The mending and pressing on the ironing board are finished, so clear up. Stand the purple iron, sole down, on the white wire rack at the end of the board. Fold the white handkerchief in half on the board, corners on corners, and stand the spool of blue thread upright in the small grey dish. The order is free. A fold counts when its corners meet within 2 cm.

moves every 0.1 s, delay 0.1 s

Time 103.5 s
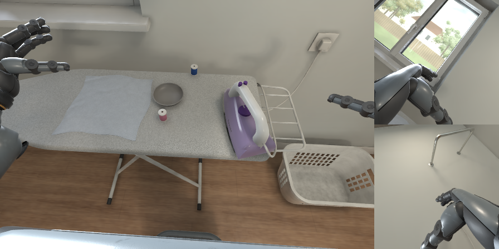C556 R589566323454505589581462544096t517487622i529606624m506607625r482607621e590592184 L430565349582507557553531421096t517513622i529394624m506393625r482393621e393591217

hold
R500498501501499502500
R501495502501498506500
R503492503502497510500
R503488504504497514500
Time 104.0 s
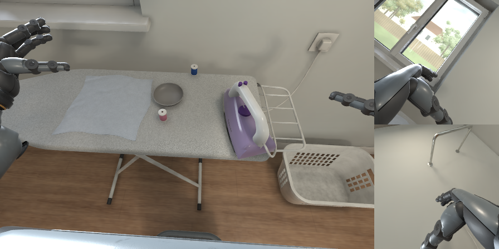C556 R589563323452500588583468546096t517487622i529606623m506607625r482607621e592592186 L430565349582507557553531421096t517513622i529394624m506393625r482393621e393591218

R503487504504496516500t500501500i500499500m500499500r500499500e504506509
R503486505505495517500e514497508
R503486505505495518500t500503501e522489507
R503486505505495518500t500503501i500497501m500496500r500497500e520490508
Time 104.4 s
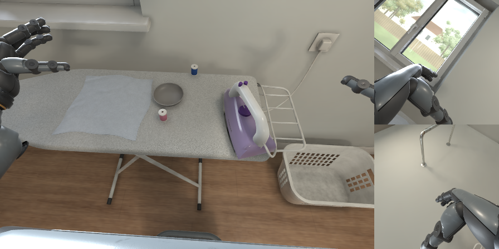C556 R590557325448481583586486550096t517489622i529605624m506606625r482606621e598591189 L430565349582507557553531421096t517513622i529394624m506393625r482393621e393591218

R503487505504495518500t500500501i500500501m500499500r500499500e512498509
R502486505504495518500t500502500i500498501m500497500r500497500
R502486505504496517500t500499500i500501500m500501500r500501500
R502485505505496517500
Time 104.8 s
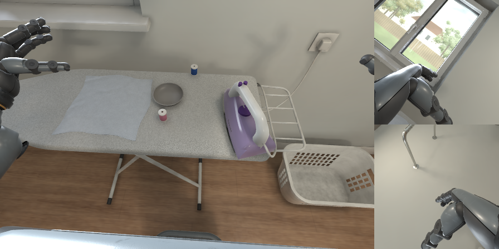C556 R591550327450462578583505556096t517490623i529603625m506604625r482603621e602592194 L430565349582507557553531421096t517513622i529394624m506393625r482393621e393591218

R502487506505495518500i500501500m500501500r500501500
R503488507505495518500
R502489508504495517500m500499500
R502491509504496517500t500501500i500499500r500499500
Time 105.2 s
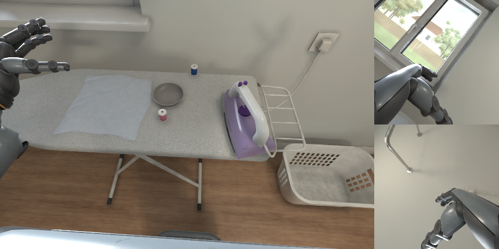C556 R592544330457444570574522563096t517490623i529604624m506605625r482604621e604595200 L430565349582507557553531421096t517513622i529394624m506393625r482393621e393591217

R502493509503496518500
R502494509501495518500i500499500m500498500r500498500
R502496509499494517500m500499500r500499500
R503497509498495518500t500501500m500498500r500498500
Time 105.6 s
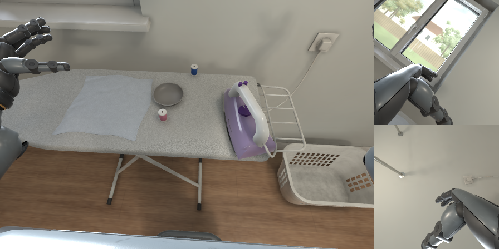C556 R594541334468432566561539569095t517491623i529602624m506603625r482603621e608595206 L430565349582507557553531421096t517513622i529394624m506393625r482393621e393591217

R502498510498495518500t500500501m500501500r500501500
R501498511498495518500t500501501m500499500r500499500
R502499511499494518500t499500500m500501500r500501500
R502500511499494518500t500501500i500499500m500499500r500499500
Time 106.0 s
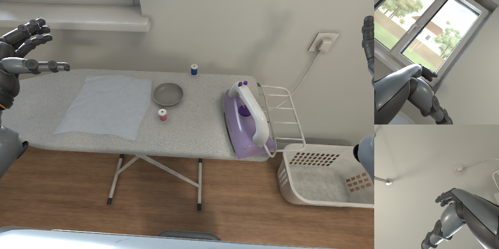C556 R595540339482427566542555572095t517491623i529602624m506603625r482602621e612594212 L430565349582507557553531421096t517513622i529394624m506393625r482393621e393591217

R502501511498495517500
R501502512498495517500
R501502512498494518500
R500502511498494518500t500501500m500499500r500499500
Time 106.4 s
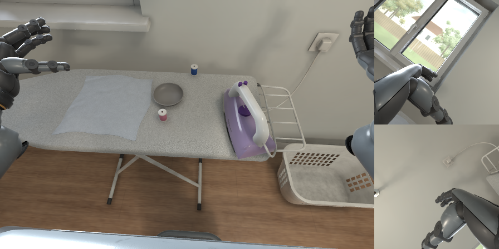C556 R596540343494425566523563574093t517492623i529601624m506602625r482602621e614594216 L430565349582507557553531421096t517513622i529394624m506393625r482393621e393591218

R499503511498495518500t500500501
R498503511497495517500i500499500m500499500
R497505512495495517500
R495507513493495516500t500499500
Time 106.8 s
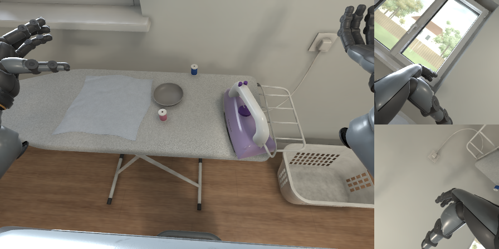C556 R596542348508428569499569572093t517491623i529601624m506601625r483601621e615594222 L430565349582507557553531421096t517513622i529394624m506393625r482393621e393591217

R494509514492496516500t500501501i500499501m500499500e509492515
R492511514491496516500t500505501i500496501m500498500r500499500e508493516
R490512514491495516500t500501500i500499500m500499500e507492515
R489512513491495516500t500504501i500497500m500498500r500498500e507492514
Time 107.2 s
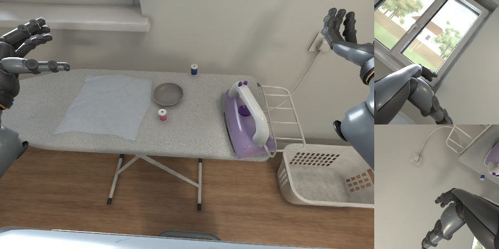C556 R593547356520442579473574561087t517495624i528598625m506600625r483601621e619590230 L430565349582507557553531421096t517513622i529394624m506393625r482393621e393591217

R489512512491495516500t500499500i500502500m500499500r500499500e505493514
R489512511491495516500i500501500e504495514
R488512510491495516500t500499499r500499500
R488513509491495516500i500501500m500499500
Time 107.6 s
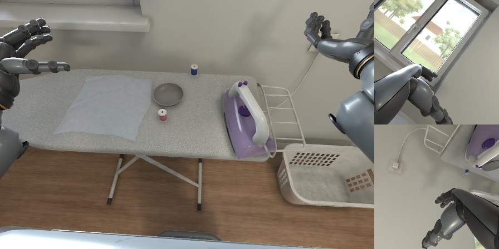C556 R588553361526459587451572549088t517494624i528599625m506599624r483600621e621588235 L430565349582507557553531421096t517513622i529394624m506393625r482393621e393591218

R488513508491495515500t500501500i501500500
R487513507490496515500t500505501i500497500m500497500r500499500
R486513505488497514500t500502500i500500499m500499500r500499500
R485513504486497512500t500506501i500499500m500499500r500498500
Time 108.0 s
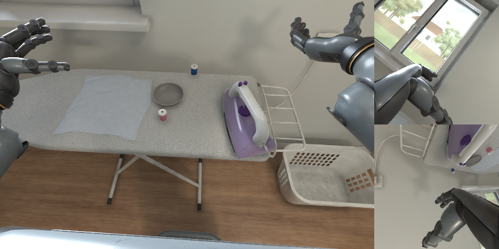C556 R582560364528479594433565535083t517498624i528597625m506597624r483598621e622586240 L430565349582507557553531421096t517513622i529394624m506393625r482393621e393591218

R484513503485497511500t500499499i500499500
R484513502485498511500i500499500r500499500
R483513500485498511500t499500500i500499500m500499500r500499500e501493516
R483513498485498511500t500499500e500495515
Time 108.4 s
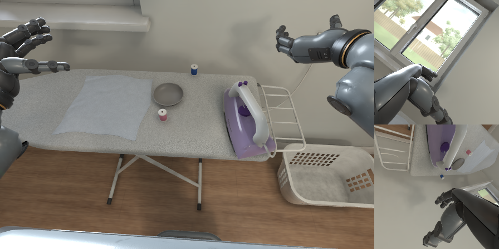C556 R575567365526505597421559518083t517497624i528597625m506597624r483597621e624582247 L430565349582507557553531421096t517513622i529394624m506393625r482393621e393591217

R483513497485498511500i500499500r500499500e500496514
R484513496485498511500e500496513
R484512494484497511500t500501500m500499500r500499500e499497512
R485512492484497511500t500506501i500497501m500498500r500498500e498498511
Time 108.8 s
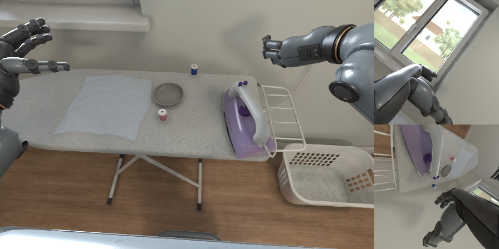C556 R568572364521527594413549505082t517497624i528596625m506596624r483596621e624580251 L430565349582507557553531421096t517513622i529394624m506393625r482393621e393591217

R485512491484499510500t500501500i500499500m500499500e499498510
R485512489483500508500t500504500i500497500m500498500r500498500
R485512486482501506500t500499499i500500499
R486512484482501505500t500501500i501500500r500499500
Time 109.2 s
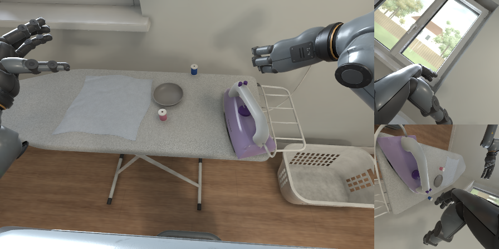C556 R561578359514552584407536493077t517501624i528594625m506594624r483594621e623579256 L430565349582507557553531421096t517513622i529394624m506393625r482393621e393591218

R487511482482501504500t500506500i500497500m500497500r500499500
R488511481482501505500t499500500i500499500m500499500
R488511480482501505500t500501500i500499500r500499500
R488511480482500505500t500497500
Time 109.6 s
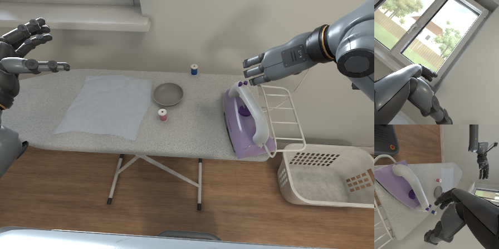C556 R555585349510576565405525485073t517503624i528592625m506592624r483593621e623577262 L430565349582507557553531421096t517513622i529394624m506393625r482393621e393591218

R491507485486500504500
R496503493
hold
R500500500
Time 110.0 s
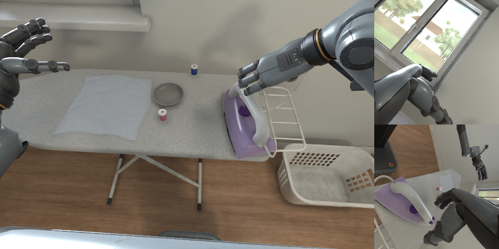C556 R552587344507583555404520482075t517501624i528593625m506593624r483593621e622577263 L430565349582507557553531421096t517513622i529394624m506393625r482393621e393591217

Rt500499500m500499500r500499500
R497503496496500501500t500501500i500499500
R493506488489501502500t500505500i500497500m500498500r500499500
R492507486487501503500t501500500i500499500m500499500
R493507488490500503500t500504500i500497500m500498500
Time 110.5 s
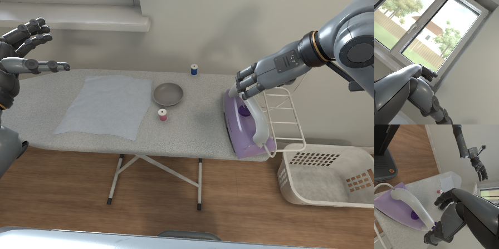C556 R550589340505590544403515480071t517504624i528591625m506591624r483592621e621578265 L430565349582507557553531421096t517513622i529394624m506393625r482393621e393591217

R496505492494500502500t500499500i500501500m500501500
R499502497497500501500
R500500500i500501500m500501500
hold
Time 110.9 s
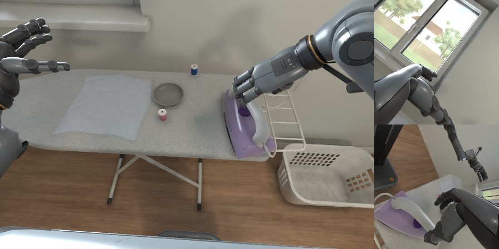C556 R549591338503592539403512479072t517503624i528591625m506592624r483592621e621578265 L430565349582507557553531421096t517513622i529394624m506393625r482393621e393591218

Rt500499500m500499500r500499500
R499506502t500501500i500499500
R499516507t500505500i500497500m500498500r500497500
R498524511t500499500i500499500m500499500r500498500
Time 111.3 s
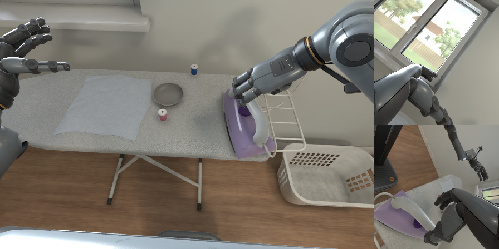C556 R548593339503592539403512479072t517503624i528591625m506591624r483591621e621578265 L430565349582507557553531421096t517513622i529394624m506393625r482393621e393591218

R498529513t500505500i500497500m500497500r500498500
R498528513t500500499i500499500m500498500
R498524510t500504500i500497500m500499500r500499500
R498515506t500499500i500499500
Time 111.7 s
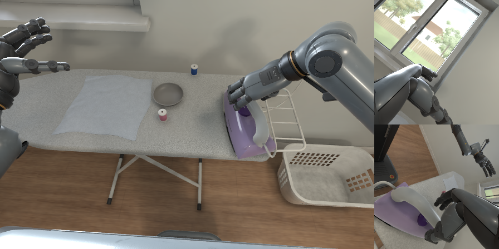C556 R547605345503592539403512480065t517506624i527588625m506589624r484589621e618583266 L430565349582507557553531421096t517513622i529394624m506393625r482393621e393591217

R499506502i500501500
Ri500501500
hold
Rt500499500m500499500r500499500
Rt500503500i500495500m500495500r500495500
hold
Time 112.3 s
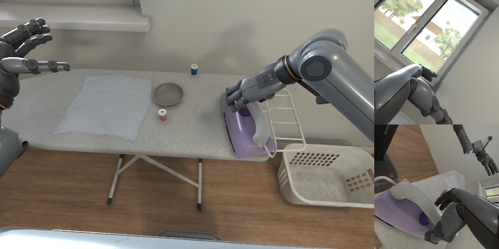C556 R547607346503592539403512480066t517506624i527588625m506589624r484589621e618584266 L430565349582507557553531421096t517513622i529394624m506393625r482393621e393591218

Rm500495500r500495500
Rt500503500i500495500m500495500r500495500
Rt500503500i500495500m500495500r500495500
Rt500503500i500495500m500495500r500495500
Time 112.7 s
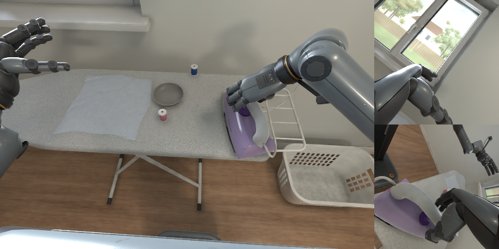C556 R547607346503592539403512480056t517509624i527582625m506582625r484582621e618584266 L430565349582507557553531421096t517513622i529394624m506393625r482393621e393591218

Rt500503500i500495500m500495500r500495500
Rt500504500i500495500m500495500r500495500
Ri500495500m500495500r500495500
Rt500504500i499495500m500495500r500495500
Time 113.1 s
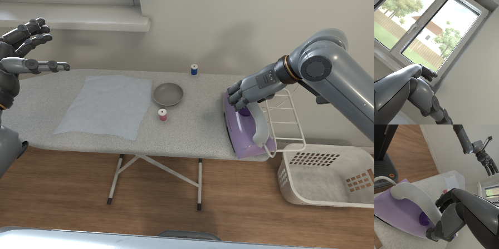C556 R547607346503592539403512480046t517513624i526576625m506576625r485576621e618584266 L430565349582507557553531421096t517513622i529394624m506393625r482393621e393591217

Rt500505500i499495500m500495500r500495500
Rt500505500i499495500m500495500r500495500
Rt500505500i499494500m500495500r500495500
Rt500505500i499494500m500495500r500495500
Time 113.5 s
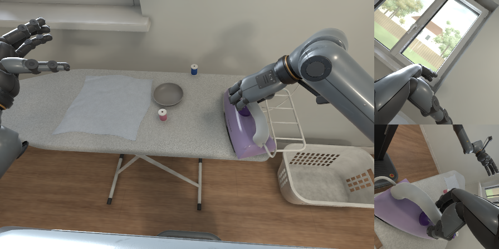C556 R547607346503592539403512480035t517518624i526570625m506570625r485570621e618584266 L430565349582507557553531421096t517513622i529394624m506393625r482393621e393591217

Rt500506500i499494500m500495500r500495500
Rt500506500i499494500m500495500r500495500
Rt500506500i499494500m500495500r500495500
Rt500501500i499494500m500495500r500499500
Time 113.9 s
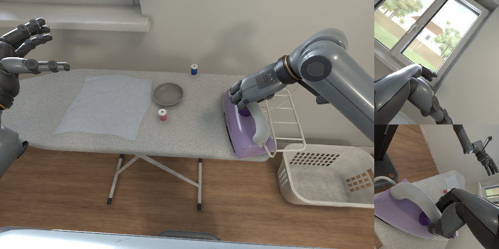C556 R547607346503592539403512480023t517523624i525562625m506564625r486565621e618584266 L430565349582507557553531421096t517513622i529394624m506393625r482393621e393591217

Ri499494500m500500499r500501500
Ri499494499m500501499
Rt500510498i500496498m500497499r500499499
Rt501521495i499491496m500492498r500497499
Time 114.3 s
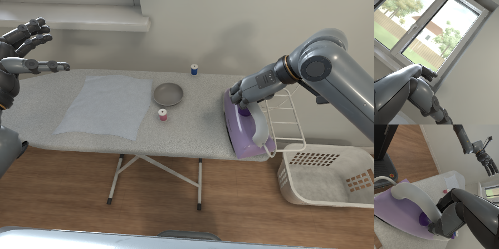C556 R547607346503592539403512479022t517523624i524558625m506564625r486565621e618584266 L430565349582507557553531421096t517513622i529394624m506393625r482393621e393591217

Rt503531490i499485494m500490497r500496499
Rt503532489i499483493m500490496
R500492500m500489496r500496499
R500482500t503530489
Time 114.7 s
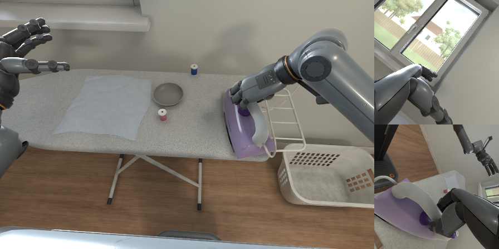C556 R547607346503592539403512479016t517527624i524557624m506562625r486564621e618584266 L430565349582507557553531421096t517513622i529394624m506393625r482393621e393591217

R499473500r500495499
R499471499m500489495
R499475497
R499485497
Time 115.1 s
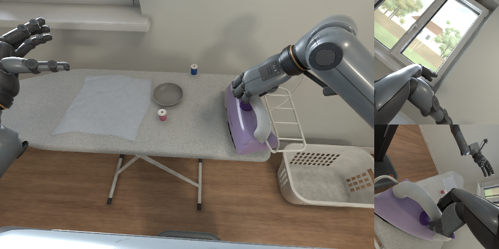C556 R547599346503592539403512479016t517527624i524557625m506563625r486564621e618580268 L430565349582507557553531421096t517513622i529394624m506393625r482393621e392590217

R499493498
hold
hold
hold
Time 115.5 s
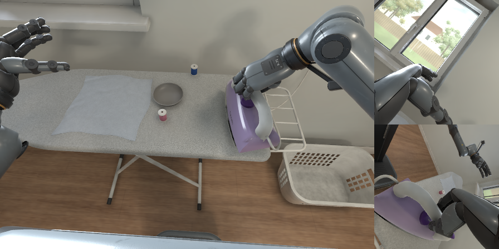C556 R547597346503592539403512479016t517528624i524557625m506563625r486564621e618580269 L430565349582507557553531421096t517513622i529394624m506393625r482393621e392591217

hold
R499495497
hold
hold
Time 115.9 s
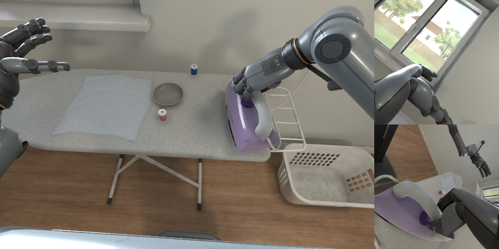C556 R547597345503592539403512479016t517528624i524557625m506563625r486564621e618580269 L430565349582507557553531421096t517513622i529394624m506393625r482393621e392591217

hold
hold
hold
R510495500500502500500
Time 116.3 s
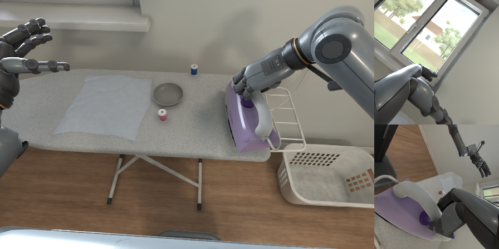C556 R547597345503592539403512479016t517528624i524557625m506563625r486564621e618580269 L430565349582507557553531421096t517513622i529394624m506393625r482393621e392591217

R522495503500504500500m500488495r500495498
R534495507500506499500
R542495509500508499500
R547495510500509499500
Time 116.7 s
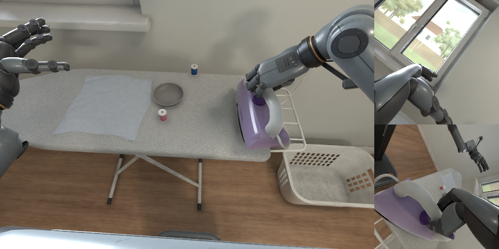C556 R561597349506592538402512487016t518527624i524557625m506562625r486563621e621578264 L430565349582507557553531421096t517513622i529394624m506393625r482393621e392591217

R549495510500509499500
R549495511500509500500
R546496510500508500500
R536504507500506499500t501529489m500488494r500496499
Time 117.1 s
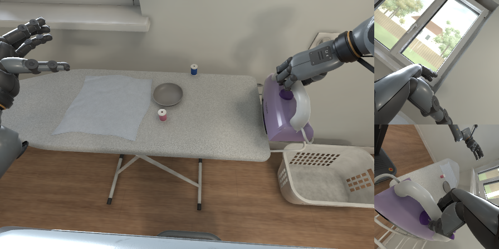C556 R582597354511592537401511500016t518528624i524557625m506562625r486563621e624576258 L430565349582507557553531421096t517513622i529394624m506393625r482393621e392591217

R525512504500505499500
R512520501
R503523499
R499520498
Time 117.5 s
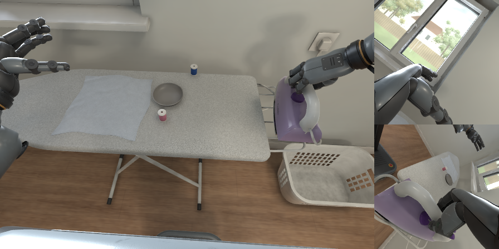C556 R589606356513592536401512505016t518528624i524557625m506562625r486564621e623578256 L430565349582507557553531421096t517513622i529394624m506393625r482393621e392591217

R498515498
R498510498
R499507498
R500507498
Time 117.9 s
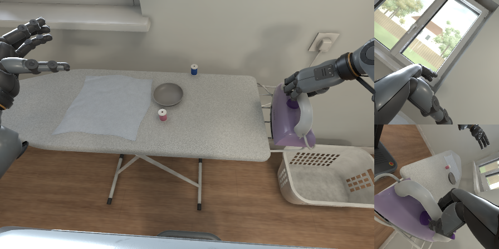C556 R589611356513592537401512505014t517529623i524556624m506562624r486564621e623580255 L430565349582507557553531421096t517513622i529394624m506393625r482393621e393591217

Rt502525491r500495498
R501500499500500500500
Rt502520493i499488495r500494498 L500499499
R500498499
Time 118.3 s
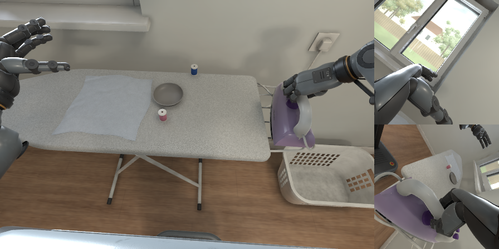C556 R589613356513592537401512505005t517534622i524553623m506558623r486564620e623581255 L430565349582507557553531421096t517513622i529394624m506393625r482393621e392591217

hold
hold
R501501500t502518494i499490496m500494497r500495499 Lt500499501i500501501m500502500r500502500
Rt501507498i500496499m500497499r500498499 Lt500493502i499507501m500507500r501507500
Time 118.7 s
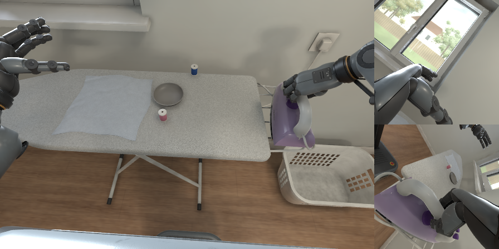C556 R589613356513592537401512505004t517534622i524553623m506557623r486563620e623581255 L430565349582507557553531421096t517512622i529394624m506393625r482393621e393590217

Rt500499500i500501500m500501500r500501500 Lt500489502i499511501m500512500r501512500
Rt500497500i500501500m500502500 L500500500t500486501i499514501m500512500r501512500
Rt500497500i500501499m500503500r500502500 Lt500487500i499512500m500512500r501512500
Rt500497500i500501500m500503500r500502500 Lt500490500i499512500m500512500r501512500
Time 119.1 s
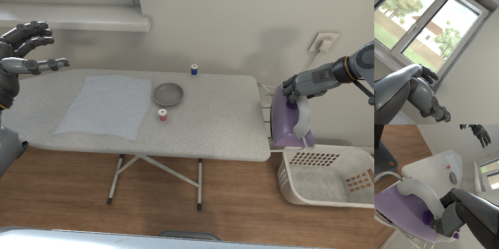C556 R589613356513592537401512505008t517532622i524555623m506559623r486565621e623581255 L430565349582507557553531421077t517500624i528407625m506405625r483406621e393591217

Rt500495500i500504500m500505500r500504500 Lt500494500i500503500m500507500r501506500
Rt500489502i501515501m500513501r499507500 Lt500492500i500504500m500503500r501507500
Rt500483502i502524500m500515501r499513500 Lt500499500i500501500m500501500r500501500
Rt500480501i502526500m500520501r499514501 Li500500499r500503500
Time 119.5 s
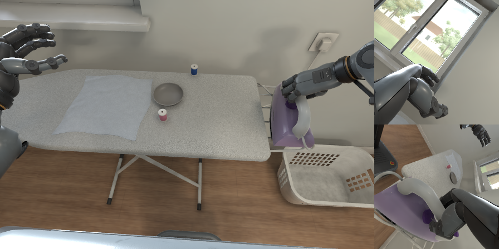C556 R590613356513592537401512505032t517522623i526569624m506571624r485573621e623581255 L430565349582507557553531421059t517490624i527416625m506414625r484416621e393591217

Rt500479500i502522500m500519500r499516501 Lt500490500i500506500m500505500
Rm500515500r499515500 Lt500500499i500501500m500501500r500501500
Rt500493500r499509499 Lt500498500i500503501m500501500r500501500
Rt500498500 Lt500503500i500499500m500501500
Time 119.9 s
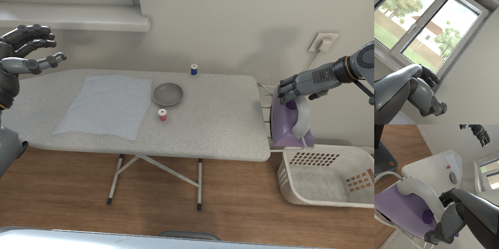C556 R590613356513592537401512505071t517503623i528590624m506589624r484590622e623581255 L430565349582507557553531421053t517487624i527418625m506417625r484417621e393591217

hold
hold
hold
R499493498
R498483496
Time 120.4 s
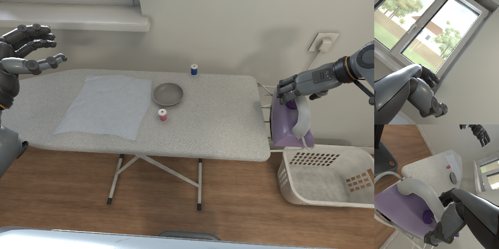C556 R589612356513592537401512505073t517502623i528591624m506591624r483592621e623580255 L430565349582507557553531421055t517489624i527418625m506418625r484417621e393591217

R498471493
R497462490
R497459485
R498459480
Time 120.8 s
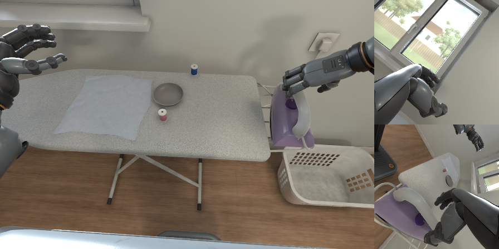C556 R588597351513592537401512505073t517502623i528591624m506591624r483592621e626575254 L430565349582507557553531421055t517489624i527418625m506418625r484417621e393591217

R500463472501500501500
R503469464502499502500
R504474462
R504477465501500501500
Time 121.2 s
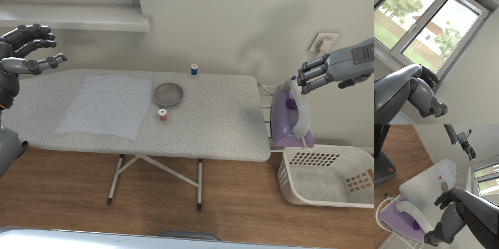C556 R589583337511591540401511504073t517502623i528591624m506591624r483592621e628573243 L430565349582507557552531421055t517489624i527418625m506418625r484417621e393591218

R503482473501500501500
R502488481
R501493490
hold
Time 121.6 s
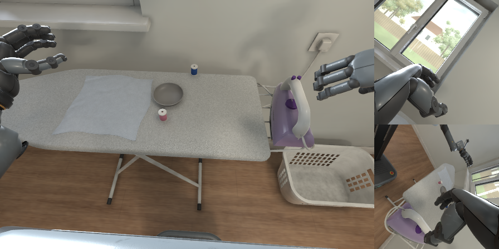C556 R589577328511591541401510504073t517502623i528591624m506591624r483592621e628575238 L430565349582507557553531421055t517489624i527418625m506418625r484417621e393591218

hold
hold
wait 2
R500501501
hold
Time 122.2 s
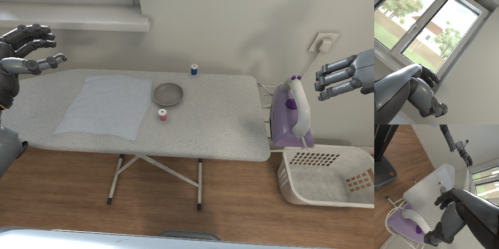C556 R590577328511591541401510504073t517502623i528591624m506591624r483592621e628575238 L429565349582507557553531421055t517489624i527418625m506418625r484417621e393591217

hold
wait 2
L500500501
L499503504500499500500
L497507510500497501500
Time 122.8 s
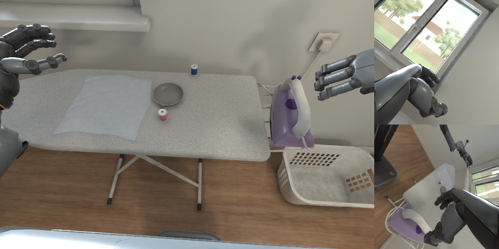C556 R590577328511591541401510504073t517502623i528591624m506591624r483592621e628575238 L430565349582507557553531421055t517489624i527418625m506418625r484417621e393591218

L496510516500496502500
L496515522499495502500
L498519528498494503500
L502523533497494504500
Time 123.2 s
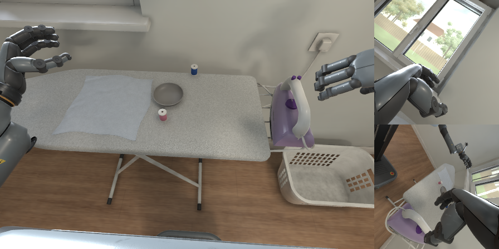C556 R590577328511591541401510504073t517502623i528591624m506591624r483592621e628575238 L428571358578509562557532424055t517489624i527418625m506418625r484417621e395597226

L508527538496495505500e510519534
L515531542495496507500e513520539
L526533544494498510500e514518544
L536534546492499512500e516515548
